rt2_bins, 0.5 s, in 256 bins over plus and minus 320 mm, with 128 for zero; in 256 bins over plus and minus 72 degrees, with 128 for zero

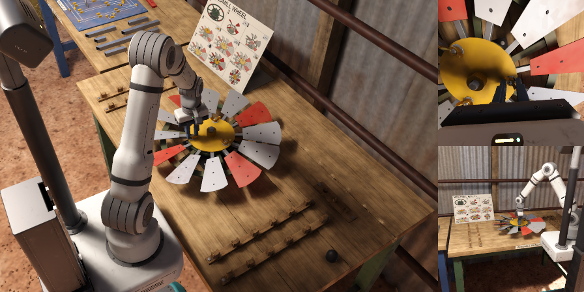R 414 316 97, 0 0 -100, -99 11 0, 20. Base. Camera -79 -660 1202, 36 58 -73, 86 -51 2

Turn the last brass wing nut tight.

0 128 128 128 128 128 37 223 128 128 128
